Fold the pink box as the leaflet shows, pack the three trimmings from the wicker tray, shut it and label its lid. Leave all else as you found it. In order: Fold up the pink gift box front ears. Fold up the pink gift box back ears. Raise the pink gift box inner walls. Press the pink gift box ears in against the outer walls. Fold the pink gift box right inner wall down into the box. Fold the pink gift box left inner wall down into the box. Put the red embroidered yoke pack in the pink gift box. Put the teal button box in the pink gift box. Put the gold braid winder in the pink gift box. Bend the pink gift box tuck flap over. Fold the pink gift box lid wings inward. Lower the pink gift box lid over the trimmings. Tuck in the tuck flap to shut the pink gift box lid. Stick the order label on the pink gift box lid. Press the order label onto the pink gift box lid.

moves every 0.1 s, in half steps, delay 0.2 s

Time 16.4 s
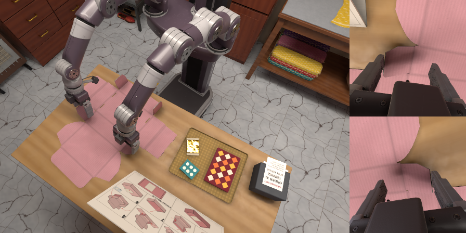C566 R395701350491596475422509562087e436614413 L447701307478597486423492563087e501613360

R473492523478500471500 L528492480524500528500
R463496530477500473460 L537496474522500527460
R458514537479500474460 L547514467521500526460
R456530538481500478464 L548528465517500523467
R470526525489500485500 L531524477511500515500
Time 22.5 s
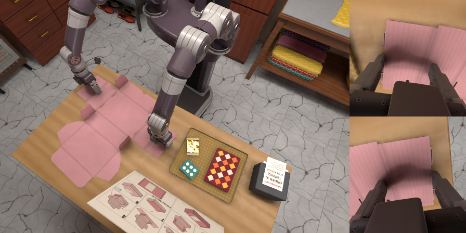C566 R395713387502600498422503563088e430607424 L484713315497600502423496563087e513607356

R518462492496500495500 L487460515504500505508
R521462488495500494500 L483464517507500506500
R524464485491500486500 L481464520510500511500
R524464485487500482500 L481466520515500517500
R509472496479502479500 L495472509516500526500
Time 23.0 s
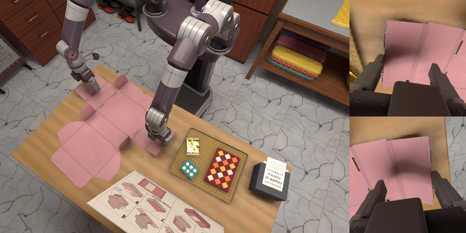C566 R397703386505600496422507563088e432601426 L482703317495600504423494563088e515601359

R491482509472502478500 L513482494517498532500
R475490523468504478500 L527490481514498535500
R465496529466504478460 L537496474512496536490
R458514537469504481460 L544514466510494535460
R454528539474506486460 L548528465507494530460
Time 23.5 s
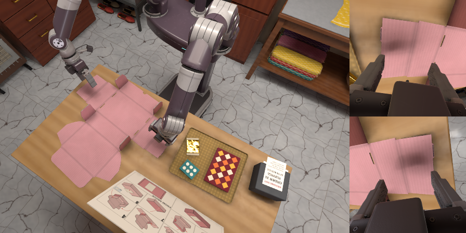C566 R394699388522594472427535559084e425600435 L486699314469594516428466560075e525600353

R468524526483504492482 L533524476504498518500
L514508491
hold
L501498502500498500500
hold
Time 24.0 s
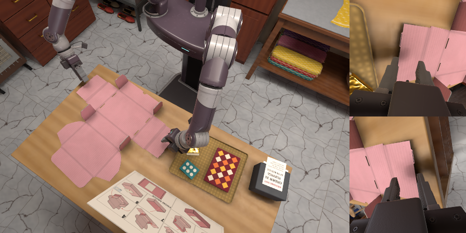C566 R387703394527587460431547555035e418606441 L492703309455588519432453557035e533606348

L501498502500500500500
hold
L501498502
R501498502
R501502502499500498500 L500502500501500502500
R501524497495500494500 L499524498505500506500
R501546493490500489500 L497546499510498511500
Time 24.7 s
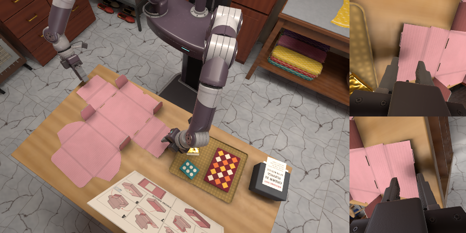C566 R387703394527588460431547555035e418606441 L492703309455587519432453556035e533606348

R510538489 L490538507
R519508484497500497500 L483508515
R531466477 L473464523
R533434476500500500500 L470432525
R532440479505500506500 L471440527496500495500
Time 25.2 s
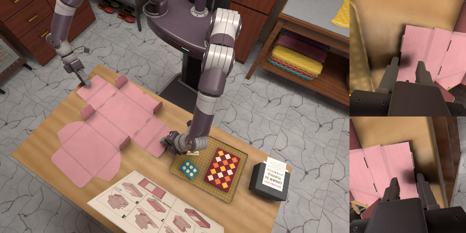C566 R390709391532584456434553553036e415613440 L489709310451584522434447553036e532613345

R527474483510498511500 L478474523490500489500
R526494484511498515500 L478496519489500485500
R523498483512500516500 L477498517487500482500
R523496483516500521500 L480498518483500477500
R522498485523500527490 L480498518480500472490
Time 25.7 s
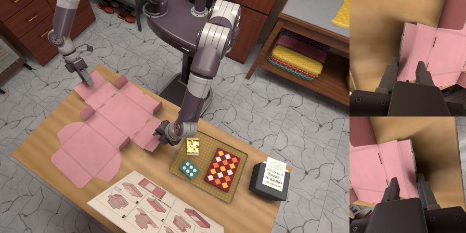C566 R397700385523590464429541557036e425600435 L482700316460590515429459557036e526600354

R518500492527500529500 L486500513477500469500
R511502495525500530474 L493502508476500467474
R505502497522498529500 L497502503477500469500
R504500498520500524500 L498502501479500474500
R504496498511500515500 L498496501489500485500
